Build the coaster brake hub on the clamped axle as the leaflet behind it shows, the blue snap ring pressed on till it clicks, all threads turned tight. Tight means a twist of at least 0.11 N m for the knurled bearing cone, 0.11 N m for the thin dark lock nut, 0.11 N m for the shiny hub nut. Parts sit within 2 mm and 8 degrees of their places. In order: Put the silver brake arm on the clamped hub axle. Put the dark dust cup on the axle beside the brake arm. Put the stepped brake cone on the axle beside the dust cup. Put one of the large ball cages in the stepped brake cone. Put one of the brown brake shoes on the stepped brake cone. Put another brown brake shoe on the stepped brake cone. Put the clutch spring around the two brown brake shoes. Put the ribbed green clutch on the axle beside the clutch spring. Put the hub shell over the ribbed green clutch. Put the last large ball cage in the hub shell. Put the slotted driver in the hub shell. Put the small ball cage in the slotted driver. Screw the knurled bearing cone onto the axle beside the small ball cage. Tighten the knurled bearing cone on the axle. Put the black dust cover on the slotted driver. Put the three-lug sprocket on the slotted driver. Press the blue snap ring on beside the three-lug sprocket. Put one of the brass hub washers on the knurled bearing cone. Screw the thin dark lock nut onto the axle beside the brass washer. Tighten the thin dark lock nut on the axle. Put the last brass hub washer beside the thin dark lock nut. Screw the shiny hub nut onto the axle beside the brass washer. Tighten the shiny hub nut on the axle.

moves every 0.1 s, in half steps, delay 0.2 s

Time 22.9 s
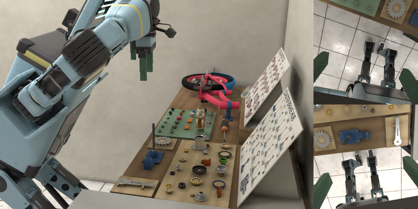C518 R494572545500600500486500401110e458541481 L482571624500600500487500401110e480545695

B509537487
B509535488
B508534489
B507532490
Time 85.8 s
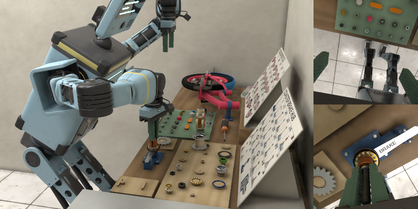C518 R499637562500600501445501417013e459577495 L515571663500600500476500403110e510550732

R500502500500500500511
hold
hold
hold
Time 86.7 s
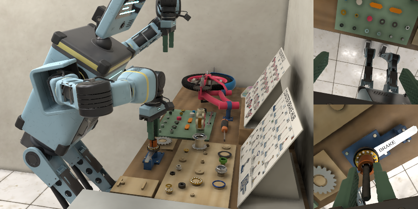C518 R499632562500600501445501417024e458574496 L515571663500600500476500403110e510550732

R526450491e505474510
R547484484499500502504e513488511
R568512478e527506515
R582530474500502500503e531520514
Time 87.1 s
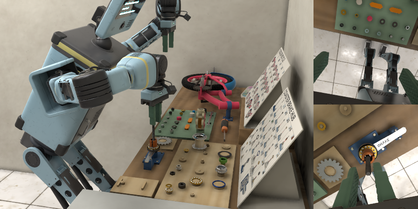C518 R501619561500600500445501416024e458569497 L515571663500600500476500403110e510550732

R589538472e534520517
R591542470498500499503
R591540470
R589540470499500497503
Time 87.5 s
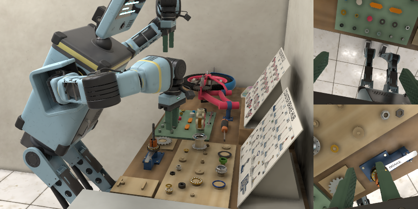C518 R518624556499600501444500417031e464572500 L515571663500600500476500403110e510550732

R592540469
R592540469501500498503
R591540470
R587538471e549518549
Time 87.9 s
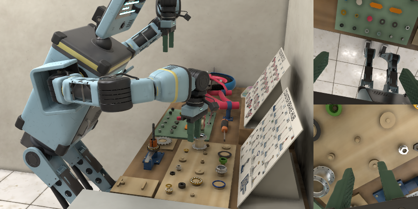C518 R540633549499600500444500417040e476578508 L515571663500600500476500403110e510550732

R579536475
R563528480499500497503
R542520486
R523508493
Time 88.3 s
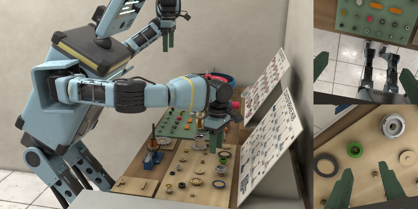C518 R557641543499600501444500417043e485582519 L515571663500600500476500403110e510550732

R509504497
hold
hold
hold
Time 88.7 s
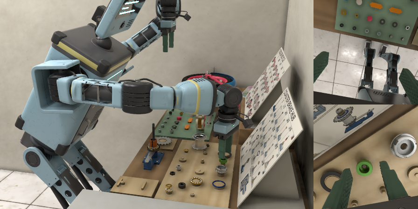C518 R562643542500600501444500417043e487583521 L515571663500600500476500403110e510550732

R498514508498500499494
R494528513
R494532511
R497524503
R499514502
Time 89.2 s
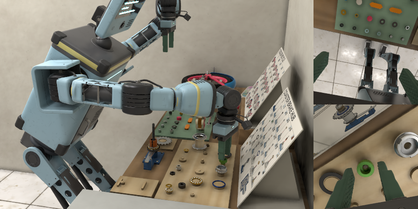C518 R561646543500600500445500417037e487585521 L515571663500600500476500403110e510550732

hold
R500500500
R500500500500500500463
hold
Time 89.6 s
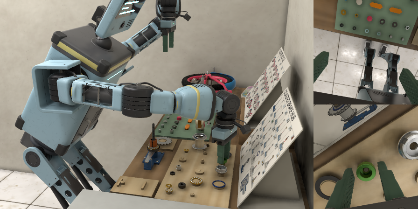C518 R561649544500600500444500417037e487586521 L515571663500600500476500403110e510550732

hold
hold
hold
hold
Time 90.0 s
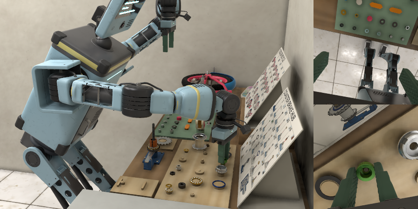C518 R561649544500600500444500417026e487586521 L515571663500600500476500403110e510550732

R497476501
R493452502
R470446509
R444454518
R422454521
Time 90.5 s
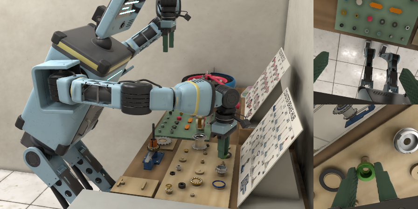C518 R558642545500600500445500417026e485582518 L515571663500600500476500403110e510550732

R407452527
R400452529e447468449
R400450529e448466458 Le498498499
R400450529501500503500e449470463
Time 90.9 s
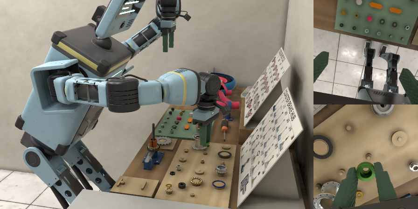C518 R542633549501600499445500417026e477578510 L515571663500600500476500403110e510550732

R400452531e452474468
R400450531
R400450529
R407452527
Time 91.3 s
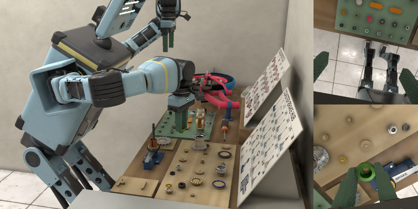C518 R521623555501600499445500417026e467571502 L515571663500600500476500403110e510550732

R416458526
R437470520e476480490
R460480512
hold
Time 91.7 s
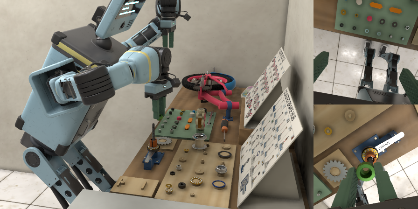C518 R501613561501600499445500417026e458566497 L515571663500600500476500403110e510550732

R496498501502500501500
hold
hold
R499520502
